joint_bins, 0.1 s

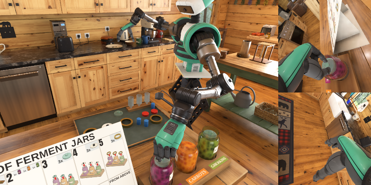R joints 93 64 -72 121 -110 89 -121, 433 -215 1273, 0 0 -100, 100 -7 0, 96, tips 15 -12 123, 21 106 124, 4 106 125, -13 107 122, -28 104 102. L joints -15 55 50 74 43 -69 5, 276 770 1076, 0 0 -100, -67 -74 0, 7, tips 15 -30 124, 16 -60 125, 7 -45 63, -10 -43 56, -22 -42 51. Torso joints 420. Base. Camera 371 1212 1547, -3 -89 -46, -100 3 1

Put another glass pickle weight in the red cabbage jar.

128 128 128 128 128 128 128 255 128 128 128 128 128 128 128 128 128 128 128 128 128 128 128 128 129 129 128 128 127 128 26 128 129 128 128 127 128 128 128 128 128 128 128 128 128 128 128 128 128 128
